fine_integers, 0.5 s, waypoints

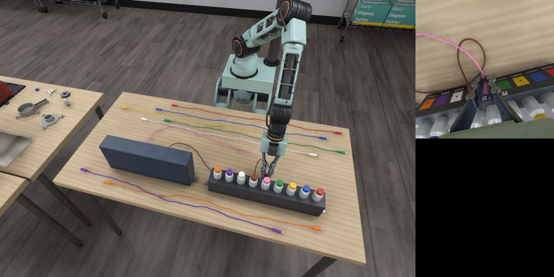R 573 198 59, 29 0 -96, 1 100 0, 11. Base. Camera 1171 133 936, -63 -19 -75, -26 96 -3
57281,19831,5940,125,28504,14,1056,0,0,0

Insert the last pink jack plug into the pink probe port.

58191,19848,5980,126,28481,28,0,-4,2,0
